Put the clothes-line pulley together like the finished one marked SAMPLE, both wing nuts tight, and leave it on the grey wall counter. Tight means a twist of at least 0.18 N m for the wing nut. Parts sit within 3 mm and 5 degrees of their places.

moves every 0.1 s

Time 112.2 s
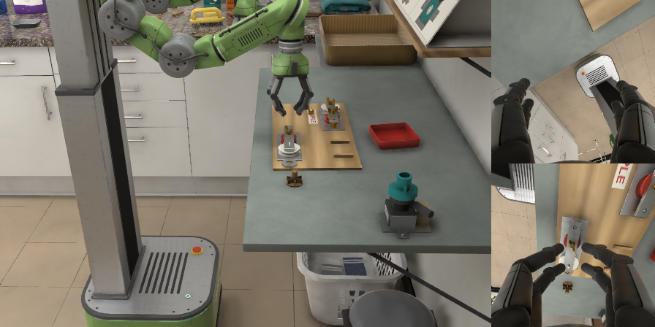C529 R525653608499600490597503523026t518479646i518521646m482520646r482479647e454619618 L499638702500600498444498417126t518574647i518426647m482426647r482574647e428603718

R507493523502452502500
R507495523501452501500
R506497523501452501500
R506498523501452501500
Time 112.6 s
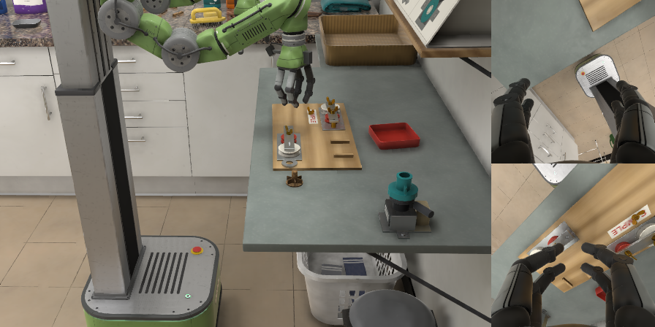C529 R529651618503600493557504582026t519479646i518521646m482521646r482479647e455616620 L499638702500600498444498417126t518574647i518426647m482426647r482574647e428603718

R506499523501452501500
R507498523500452500500
R506499523500452499500
R506500523499452499500
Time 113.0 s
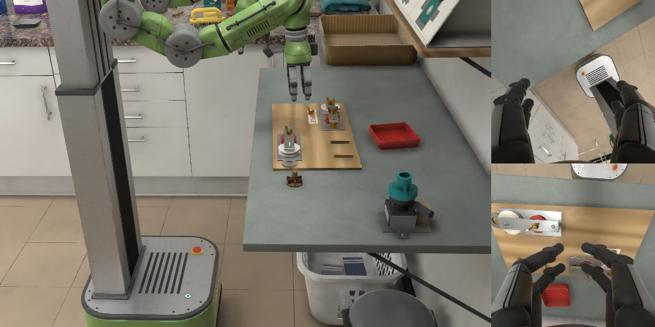C529 R533651628507600496487504599026t519479646i518521646m482521646r482479647e456614623 L499638702500600498444498417126t518574647i518426647m482426647r482574647e428603718

R506501523499453499500
R506502523499453498500
R507503522498452497500
R507504523497452497500
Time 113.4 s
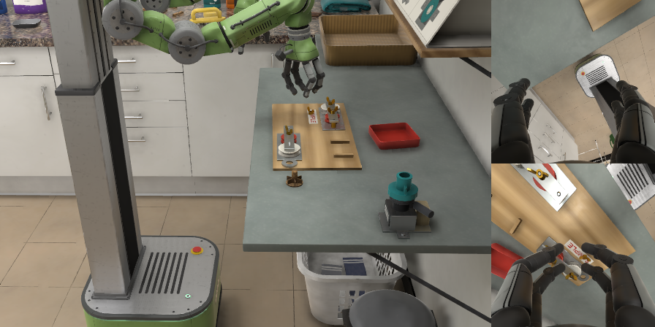C529 R537653639510599499424508565026t519479646i518521646m482521646r482479647e458613625 L499638702500600498444498417126t518574647i518426647m482426647r482574647e428603718

R506505523497453497500
R506506523497453497500
R506509523497452496500
R506513521497455496500
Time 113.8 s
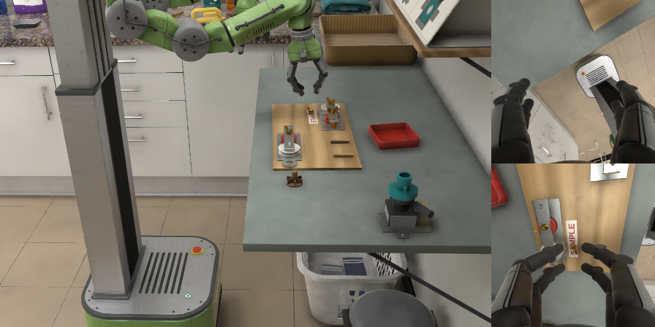C529 R541657649514599503401514498026t519479646i518521646m482521646r482479647e460612628 L499638702500600498444498417126t518574647i518426647m482426647r482574647e428603718

R503518515497469496500
R501519508499483497500
R500512502500493499500
Re496480498
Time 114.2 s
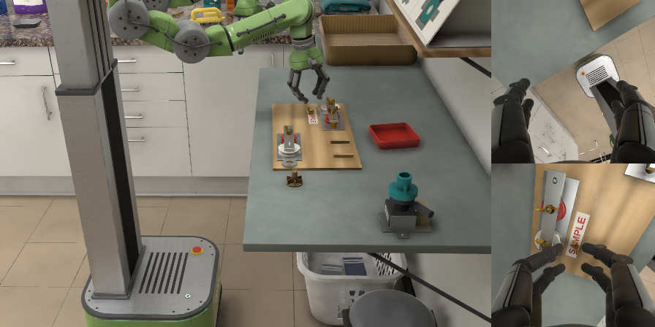C529 R542663652515599504405516474026t519479646i518521646m482521646r482479647e459614629 L499638702500600498444498417126t518574647i518426647m482426647r482574647e428603718

hold
hold
Re496480498
Re496480499
Re496479498
R499500499
Re496479498
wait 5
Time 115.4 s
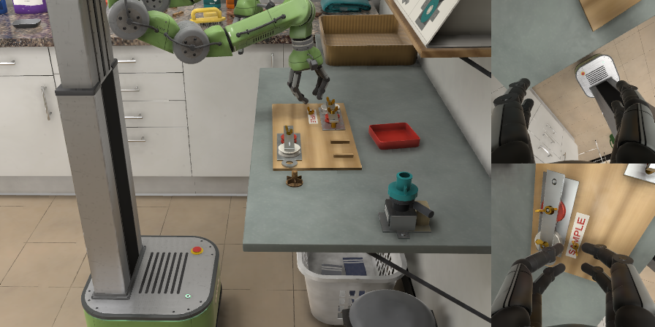C529 R542663652515599504405516475026t519479646i518521646m482521646r482479647e459614629 L499638702500600498444498417126t518574647i518426647m482426647r482574647e428603718

R499506500r500501500
R499514500t500504499i500494498m500494498r500506498
R500516500t500502500i500498500m500498500r500502500
R500514500t500502500i500498500m500498500r500503500
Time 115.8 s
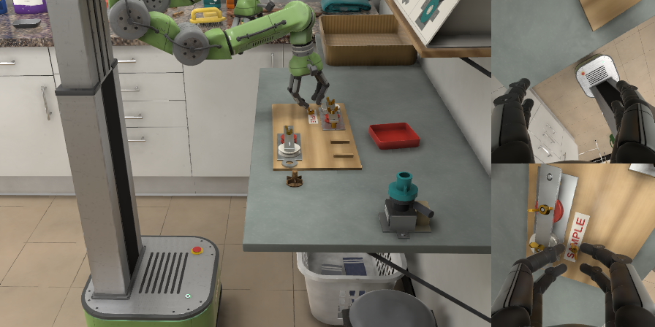C529 R542668652515599504405516474020t519481646i518517645m482517645r482482646e459615629 L499638702500600498444498417126t518574647i518426647m482426647r482574647e428603718

R499513500500500499500t500505499i500493498m500493498r500508498
R499511500t500501500i500499500m500499500r500501500
R498507500t500504499i500494499m500494499r500506498
Rt500498501i500503502m500503502r500496502
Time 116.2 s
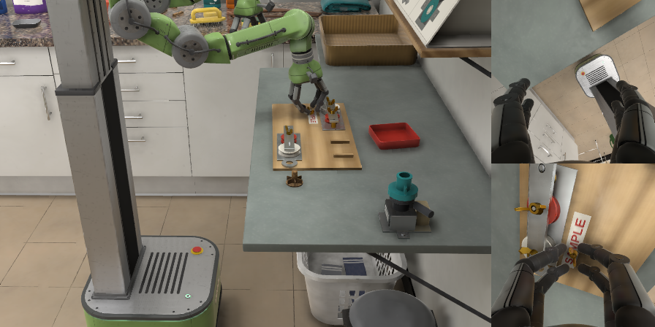C529 R542673652516599504405516474014t519484646i518514645m482514645r482486645e458617629 L499638702500600498444498417126t518574647i518426647m482426647r482574647e428603718

R499499499
Rt500498501i500504501r500496501
hold
Rm500501500
Rt500505500i500495500m500495500r500505500
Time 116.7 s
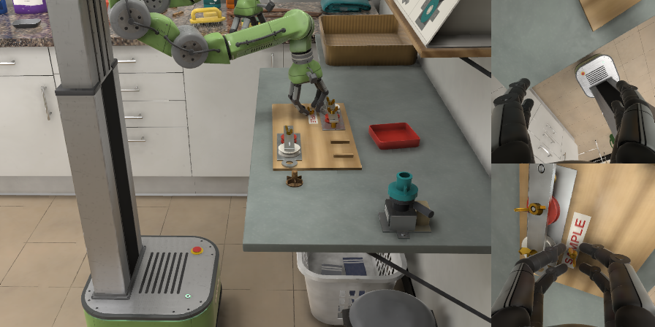C529 R542673652516599504405516474019t519483647i518517646m482517647r482483646e458617629 L499638702500600498444498417126t518574647i518426647m482426647r482574647e428603718

Ri500495500r500504500
Rt500505500i500495500m500495500r500504500
Rt500505500i500495500m500495500r500505500
Rt500505500i500495500m500495500
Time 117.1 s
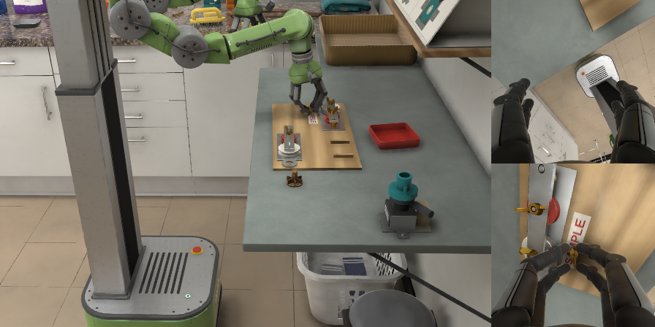C529 R542673652516599504405516474007t519489647i518512647m482511647r482488646e458617629 L499638702500600498444498417126t518574647i518426647m482426647r482574647e428603718

Rt500505500i500495500m500495500r500505500
Rt500505500i500495500m500494500r500505500
Ri500495500r500505500
Rt500503499i500496498m500495498r500504498
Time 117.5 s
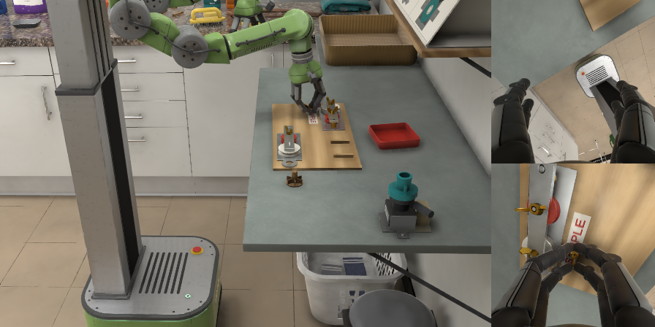C529 R542672652516599504405516474000t519493647i518508648m482507648r482491647e458617629 L499638702500600498444498417126t518574647i518426647m482426647r482574647e428603718

Rt500506496i500491495m500490494r500509495
R499494499t500507496i500490494m500489494r500510494
R499482498500499500500t500506497m500490495r500510495
R496471491499494501500i500491496
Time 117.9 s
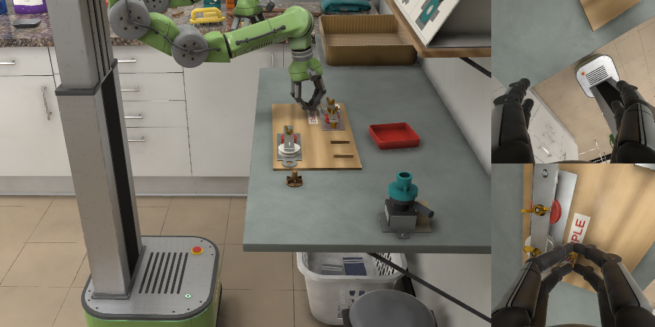C529 R542669652516599504405516474000t519494646i518507646m482506646r482492646e458616629 L499639702500600498444498417126t518574647i518426647m482426647r482574647e428603718

R491465479497487501500r500509496
R487467468497482501500
R484474461496478502500
R484480457495475503500
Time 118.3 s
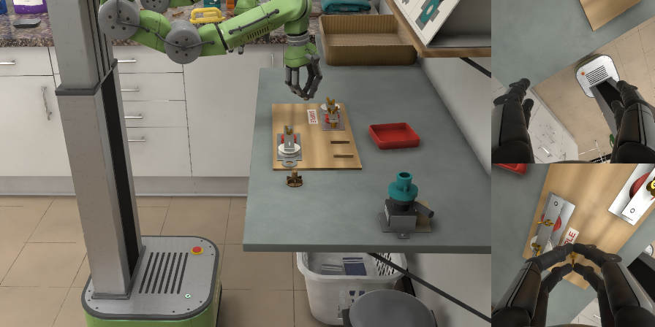C529 R537656639514599504414514450000t519494646i518507646m482506646r482492646e455612625 L499638702500600498444498417126t518574647i518426647m482426647r482574647e428603718

R484486456496474503500
R484490457496474503500
R484493457496474503500
R483495457496474503500
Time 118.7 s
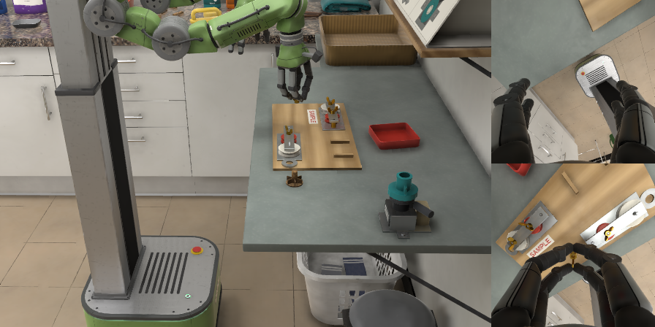C529 R530651621509600503440508420000t519494646i518507646m482506646r482492646e449608619 L499639702500600498444498417126t518574647i518426647m482426647r482574647e428603718

R483497457496475503500
R483500457497475504500
R483503457497474504500
R484507458498475503500
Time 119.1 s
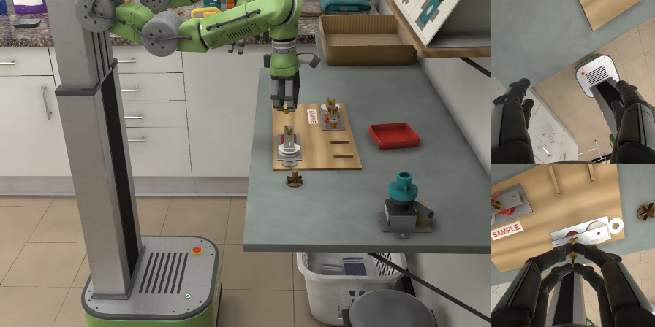C529 R521651602503600501474502403000t519494646i518507646m482506646r482492646e445604616 L499638702500600498444498417126t518574647i518426647m482426647r482574647e428603718

R485511459498476503500
R487516468498481502500
R492520482499489501500
R496517493499495501500
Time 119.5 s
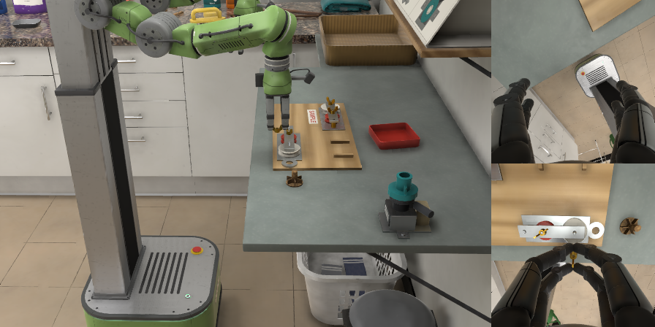C529 R516658589500600501502501400000t519494646i518507646m482506646r482492646e443604613 L499638702500600498444498417126t518574647i518426647m482426647r482574647e428603718

hold
hold
R499499501
hold
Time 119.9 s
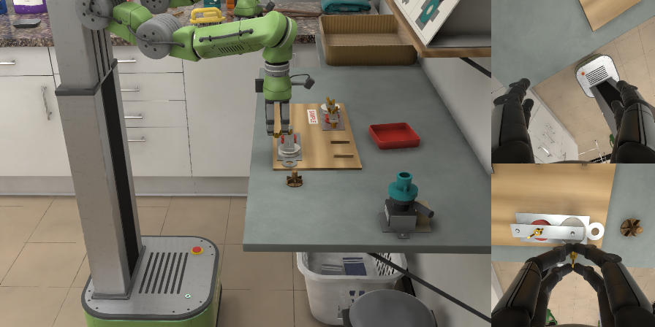C529 R516660588500600500503500400000t519494646i518507646m482506646r482492646e443605613 L499638702500600498444498417126t518574647i518426647m482426647r482574647e428603718

hold
hold
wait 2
R503500500501496500500
R507502501502492500500
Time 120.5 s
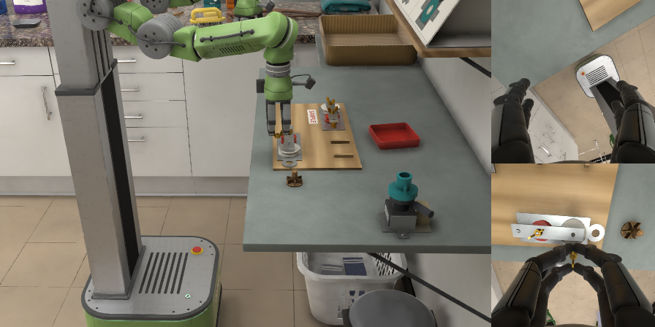C529 R517660588500600501507501400000t519494646i518507646m482506646r482492646e444605613 L499638702500600498444498417126t518574647i518426647m482426647r482574647e428603718

R510502501502488500500
R512502501502486500500
R512502501503487500500
R509502500502489500500
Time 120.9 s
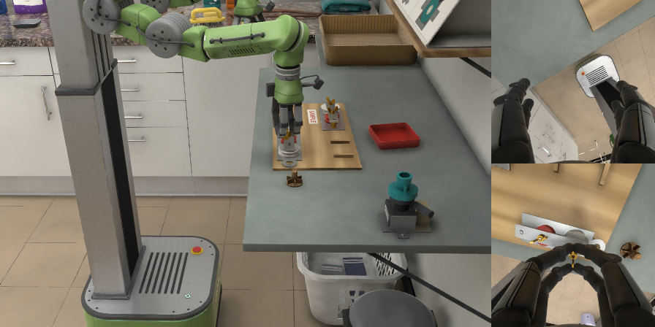C529 R522661589498600505526505404000t519494646i518507646m482506646r482492646e450604611 L499638702500600498444498417126t518574647i518426647m482426647r482574647e428603718

R506502500501492499500
R503501501501496499500
R500502501
R499503500
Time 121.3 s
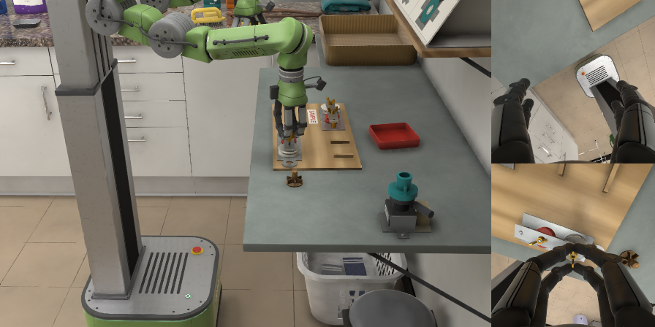C529 R524663589498600506531506405000t519494646i518507646m482506646r482492646e452603610 L499638702500600498444498417126t518574647i518426647m482426647r482574647e428603718

R499503500
R499502500
R499502500
R499503501
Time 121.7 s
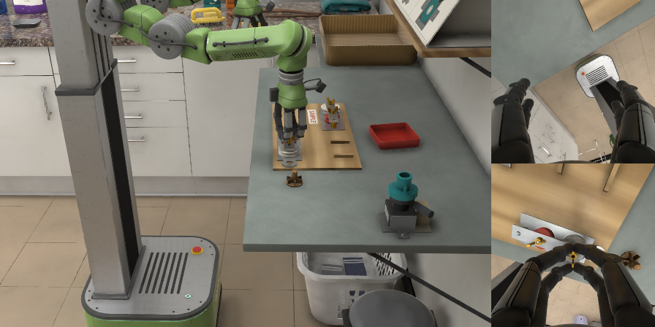C529 R524664589499600506531506405000t519494646i518507646m482506646r482492646e452604610 L499638702500600498444498417126t518574647i518426647m482426647r482574647e428603718

R499503501
R499502500
hold
hold
R499500500498505500500
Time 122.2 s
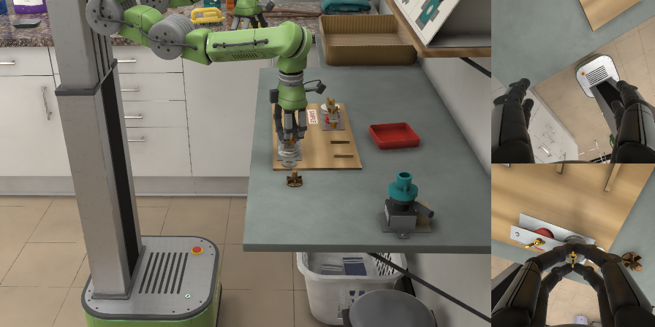C529 R524665589499600506531506405000t519494646i518507646m482506646r482492646e452604610 L499638702500600498444498417126t518574647i518426647m482426647r482574647e428603718

R499500501497512499500t499505498i501492497m501491496r501508497
R499500501496521499500
R499500501497531500500i501493497
R499500501498543500500m501491496
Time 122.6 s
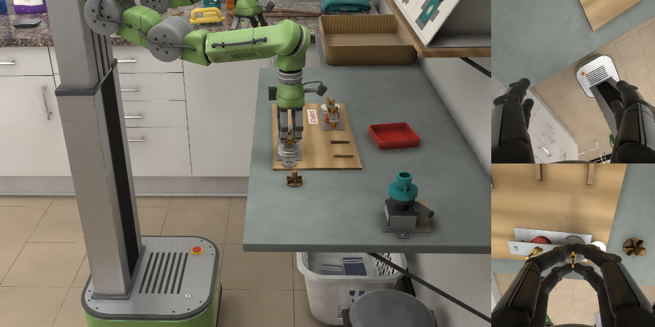C529 R524665589500600501500501400000t518494646i518507646m482506646r482492646e450606611 L499638702500600498444498417126t518574647i518426647m482426647r482574647e428603718

R499501501499552500500t500505498
R499501500500555500500
R499500500500556500500
R499500501500557500500
